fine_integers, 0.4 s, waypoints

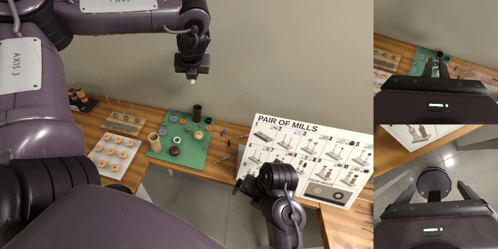R 371 -57 90, 0 0 -100, 0 -100 0, 110. L 581 321 334, 48 27 -83, 49 -87 0, 15. Base. Head 33 49. Camera 120 44 676, 54 36 -76, 55 -84 0
37099,-5660,9002,31397,1,-35,11000,58099,32118,33405,-27778,-7273,-8390,1541,0,0,0,5788,8585

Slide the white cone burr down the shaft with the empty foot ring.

37060,-5534,9027,31383,2,-27,11000,58044,32277,33395,-27778,-7272,-8396,1288,235,-589,-210,5782,8587
